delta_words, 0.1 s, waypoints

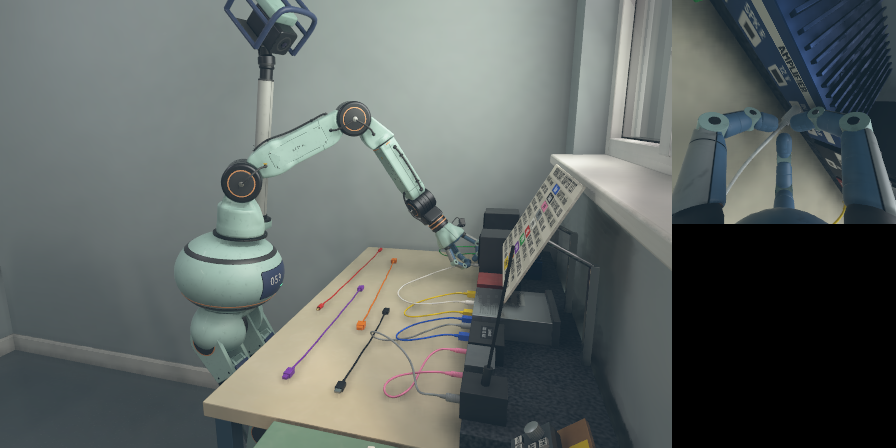R 419 440 1390, 61 76 -22, 5 -32 -95, 16, tips 0 -16 132, 14 8 133, -14 8 132. Base. Camera 487, -1 21 98, 100 3 0

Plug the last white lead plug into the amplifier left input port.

R left 13 up 17 away 5 open 1t500500500i501501501m500500500 B500500500
